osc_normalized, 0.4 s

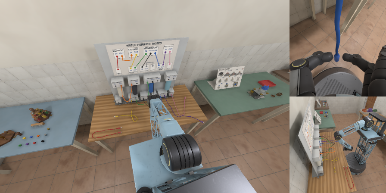R 288 -212 628, 22 -71 -67, -83 -50 25, 24, tips 0 -25 158, 30 122 159, 0 23 160, -30 122 159. Base. Head -16 50. Camera 14 182 1887, 62 -18 -77, -28 -96 0

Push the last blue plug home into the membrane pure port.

[0.000, 0.000, 0.000, 0.000, 0.000, 0.000, 0.81, 0.000, 0.028, -0.001, 0.000, 0.000, 0.000, 0.000, -0.033, -0.001, 0.000, 0.000, 0.000, 0.000, 0.000, 0.000, 0.000, 0.000]
